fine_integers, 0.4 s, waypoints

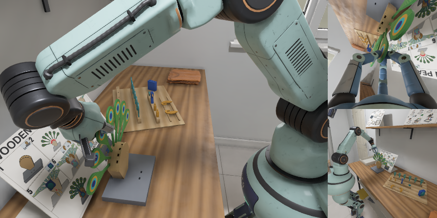R 513 66 266, 1 -66 -75, 100 -3 3, 0, tips 0 -10 146, 6 5 144, -4 5 145. Base. Camera 301 469 595, 9 -85 -52, -99 -11 2
51297,6582,26616,18276,17596,-6596,0,0,-960,14558,558,482,14444,-423,517,14463,0,0,0

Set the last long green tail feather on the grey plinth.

51202,6296,26115,18172,17703,-6683,1393,0,-1592,14590,1533,806,14517,-1511,897,14558,5,17,1
